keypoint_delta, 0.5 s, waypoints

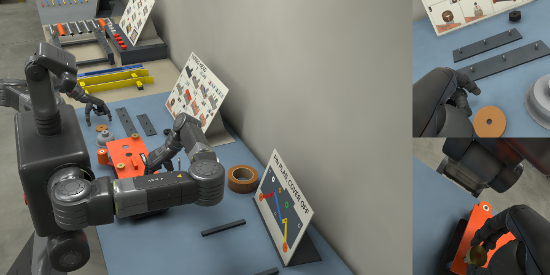R -151 925 1096, 0 100 0, -95 0 -30, 21, tips 15 25 124, 24 61 126, 6 61 125, -10 42 56, -22 41 51. L -477 1019 1631, 16 94 -30, -89 0 -46, 55, tips 15 1 124, 15 -94 125, 6 -43 75, -10 -40 66, -22 -39 60. Base. Camera 1063, 0 56 83, 100 -1 0

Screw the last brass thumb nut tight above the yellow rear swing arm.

R499513500485499496514499505t502517496i498488496m500494498r500500500l501500501 L500501500497500499505500503t500500500i500500501m500500499r500500501l500500500 B500500500
